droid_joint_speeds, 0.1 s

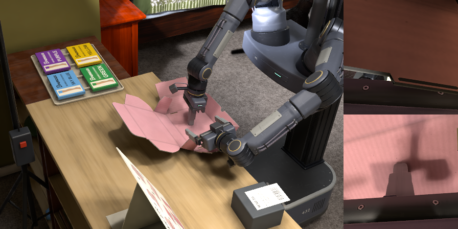R joints -40 80 -33 75 25 34 22, 541 24 731, 11 3 -99, -22 -97 -6, 0. L joints 35 80 29 52 21 78 64, 578 155 818, -3 -97 -24, 99 0 -13, 109. Torso joints 513. Base. Camera 1367 1222 1870, -42 -68 -61, -87 50 4

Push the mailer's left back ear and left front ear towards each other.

[0.00, 0.00, 0.00, 0.00, 0.00, 0.00, 0.00, 1.00, -0.07, 0.14, -0.06, -0.23, -0.08, 0.11, -0.04, 0.01, 0.000, 0.000, 0.000, 0.00]
